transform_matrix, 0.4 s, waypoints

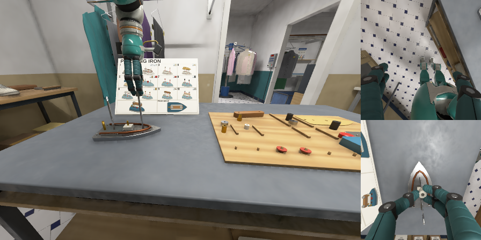R 518 -297 150, -4 5 -100, -68 73 6, 5, tips 0 -11 145, 12 12 146, -12 11 146. L 338 155 308, 0 0 -100, 0 -100 0, 126, tips 0 75 145, 12 -74 147, -12 -74 147. Base. Head -52 23. Camera 165 -73 213, 57 -72 -39, -78 -62 0
right matrix: -0.733 -0.680 -0.037 0.518 -0.680 0.731 0.054 -0.297 -0.010 0.065 -0.998 0.150; gripper: 0.005; thumb: 0.000 -0.011 0.145; index: 0.012 0.012 0.146; middle: -0.012 0.011 0.146
left matrix: 1.000 0.000 -0.002 0.338 0.000 -1.000 -0.004 0.155 -0.002 0.004 -1.000 0.308; gripper: 0.126; thumb: 0.000 0.075 0.145; index: 0.012 -0.074 0.147; middle: -0.012 -0.074 0.147
base: 0.000 0.000 0.000
head: -0.901 0.401

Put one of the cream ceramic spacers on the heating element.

right matrix: -0.732 -0.680 -0.037 0.518 -0.681 0.730 0.054 -0.297 -0.009 0.064 -0.998 0.102; gripper: 0.000; thumb: 0.000 -0.004 0.143; index: 0.012 0.006 0.144; middle: -0.012 0.004 0.143
head: -0.899 0.400
